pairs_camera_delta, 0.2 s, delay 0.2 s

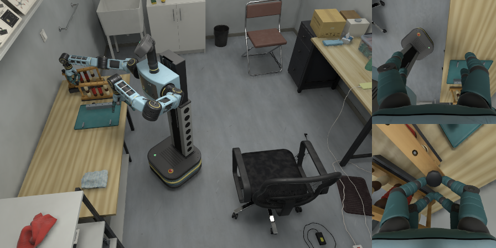R -922 -355 2154, 5 67 74, -58 63 -53, 22, tips 17 -19 130, 19 20 131, -19 5 130, -19 -4 130. L -402 -103 1667, 5 67 74, -100 10 -2, 112, tips 19 66 131, 19 -66 131, -19 -66 131, -19 66 131. Base. Camera 2262, -5 -68 -74

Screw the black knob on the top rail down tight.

R: position x=+4 y=-2 z=+1 rotation rx=+0.7 ry=+8.6 rz=+9.2 grip=-16 thumb thumb_x=+1 thumb_y=+23 thumb_z=-11 index index_x=+0 index_y=-35 index_z=-20 middle middle_x=+0 middle_y=-31 middle_z=-23 ring ring_x=+0 ring_y=+32 ring_z=-25 | L: position x=+0 y=+0 z=+0 | base forward=+0 left=+0 turn_left=+0.0
